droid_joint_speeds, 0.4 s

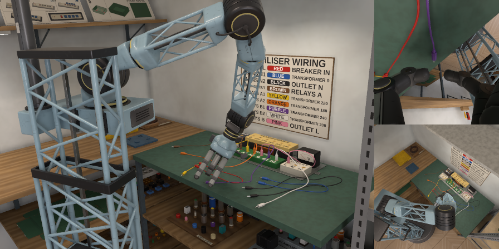R joints 82 66 39 121 134 -42 -18, 348 -251 894, -19 44 -88, -97 -20 11, 26, tips 0 -25 157, 30 124 157, 0 24 160, -30 123 159. Torso joints 705. Camera -857 -792 1505, 85 45 -29, 45 -89 -5

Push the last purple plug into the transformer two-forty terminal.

[-0.07, 0.18, -0.10, -0.14, -0.10, 0.04, -0.02, 0.83, 0.000, 0.000, 0.000, 0.000, 0.000, 0.000, 0.000, 0.000, 0.000, 0.000, 0.000, 0.000, 0.000]
